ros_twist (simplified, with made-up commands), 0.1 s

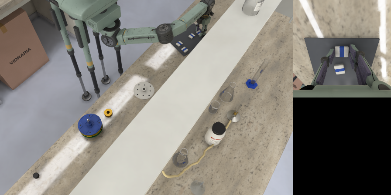R 592 514 926, 0 0 -100, 97 -24 0, 42. Base. Camera 1168 -765 2219, -33 40 -86, 75 66 2

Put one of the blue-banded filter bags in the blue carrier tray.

twist: {linear: {x: 0.000, y: 0.000, z: 0.000}, angular: {x: 0.00, y: 0.00, z: 0.00}}
gripper: {position: 0.033}
cmd_vel: {linear: {x: 0.000, y: 0.000}, angular: {z: 0.00}}
